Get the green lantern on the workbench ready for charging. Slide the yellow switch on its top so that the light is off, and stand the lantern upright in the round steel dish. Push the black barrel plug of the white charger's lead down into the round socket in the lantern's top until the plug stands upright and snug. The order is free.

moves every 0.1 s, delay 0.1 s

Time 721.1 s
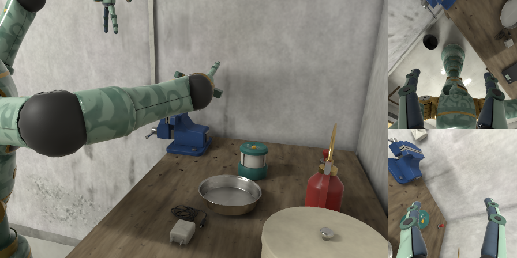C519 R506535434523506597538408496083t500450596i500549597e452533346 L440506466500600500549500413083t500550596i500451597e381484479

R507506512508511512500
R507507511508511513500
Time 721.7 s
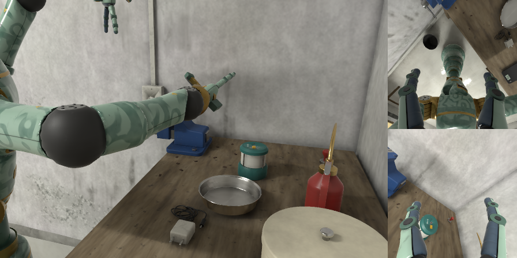C519 R512540442547501588560426469083t500450596i500549597e456539351 L440506467500600500549500413083t500550596i500451597e381484479

R506506509505510512500
R506507510504510513500
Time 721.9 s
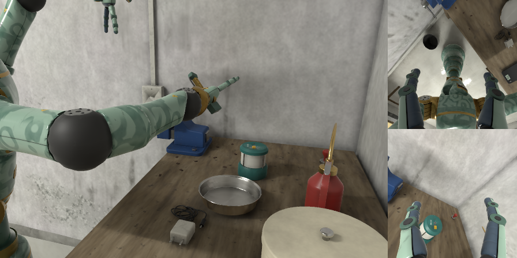C519 R514542444553502585564433462083t500450596i500549597e457541354 L440506466500600500549500413083t500550596i500451597e381484479

R507508511504511514500
R507509511504511514500
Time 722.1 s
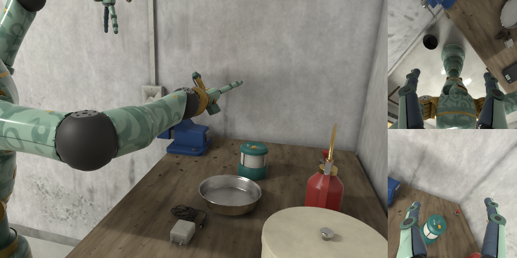C519 R516544446559506580567441455083t500450596i500549597e458542357 L440506466500600500549500413083t500550596i500451597e381484479

R506509511504511515500
R505509511503511515500
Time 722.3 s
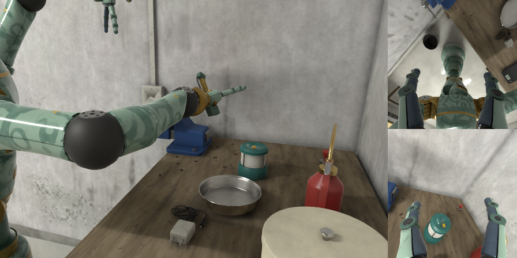C519 R518547448565511575570451448083t500450596i500549597e460543360 L440506467500600500549500413083t500550596i500451597e381484479

R505509511502511515500
R506509511502511516500
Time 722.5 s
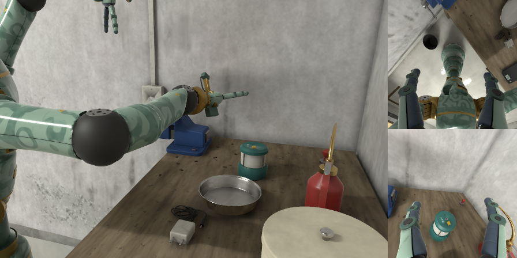C519 R519549451569518570570460441083t500450596i500549597e461543364 L440506466500600500549500413083t500550596i500451597e381484479

R506509510502511516500
R505510510501510516500
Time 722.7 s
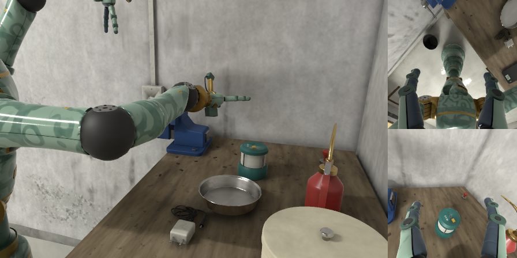C519 R521551453572526564569469435083t500450596i500549597e462542368 L440506467500600500549500413083t500550596i500451597e381484479

R504510510500510516500
R504510511500510516500
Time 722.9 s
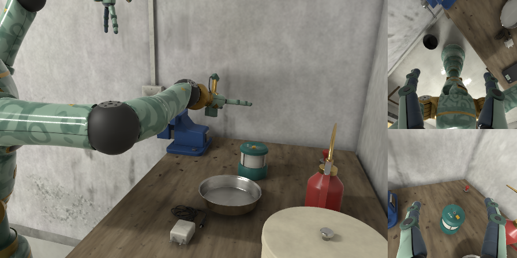C519 R522554455573535559568478430083t500450596i500549597e463541372 L440506466500600500549500413083t500550596i500451597e381484479

R504511511500509516500
R504511510500509516500
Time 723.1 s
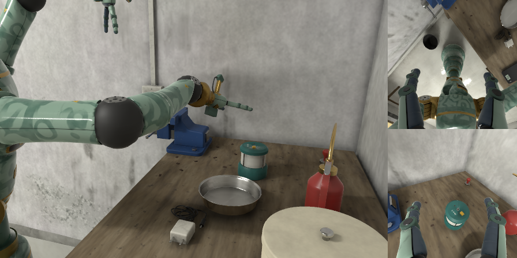C519 R523557457572544554565486425083t500450596i500549597e464541378 L440506467500600500549500413083t500550596i500451597e381484479

R505512510500510516500
R507518511500509515500
